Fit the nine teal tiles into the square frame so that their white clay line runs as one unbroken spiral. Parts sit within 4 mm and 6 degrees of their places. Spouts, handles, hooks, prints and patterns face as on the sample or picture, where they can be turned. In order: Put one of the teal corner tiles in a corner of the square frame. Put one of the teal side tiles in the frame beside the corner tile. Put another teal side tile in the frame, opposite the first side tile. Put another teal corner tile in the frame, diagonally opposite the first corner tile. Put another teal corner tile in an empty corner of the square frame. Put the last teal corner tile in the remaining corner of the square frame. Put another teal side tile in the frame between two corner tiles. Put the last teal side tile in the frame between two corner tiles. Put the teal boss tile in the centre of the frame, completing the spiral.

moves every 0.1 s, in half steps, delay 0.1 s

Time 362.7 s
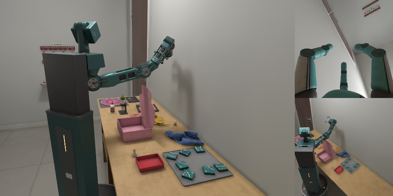C517 R530518638467507594443419487066t500458653i536521652m464521653e496546564

R531498373507492473500
R531504373504494476500
R534512374500496479500
R534520374497498480500
R534528376495502481500
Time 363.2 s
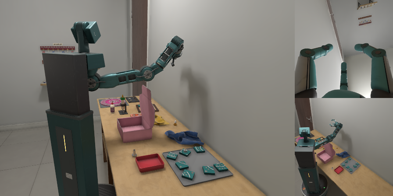C517 R538518604462511592427435478066t500458653i536521652m464521653e501547542

R533534379493504483500
R532544383492506486500
R530550384490508486500
R529560386490510488500
R523566390490512488500
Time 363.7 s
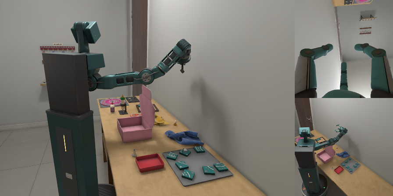C517 R547528572469522592417446485066t500458653i536521652m464521653e501548522

R519574395490514488500
R516580400489514489500
R513586403487514491500
R507590407487516491500
R503596412485518490500
